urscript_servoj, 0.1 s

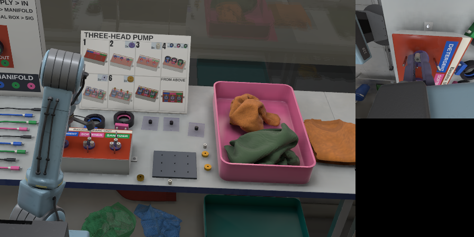R joints 30 21 33 124 -11 48 -117, 440 23 98, -5 20 -98, 97 26 0, 11. Torso joints 470. Camera -809 -322 1177, 79 -3 -61, 1 -100 5
servoj([0.5189, 0.3579, 0.5787, 2.1639, -0.1968, 0.8413, -2.0355])
rq_move(216)
set_torso([0.470])

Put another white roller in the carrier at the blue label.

servoj([0.5170, 0.3619, 0.5770, 2.1661, -0.1975, 0.8342, -2.0322])
rq_move(255)
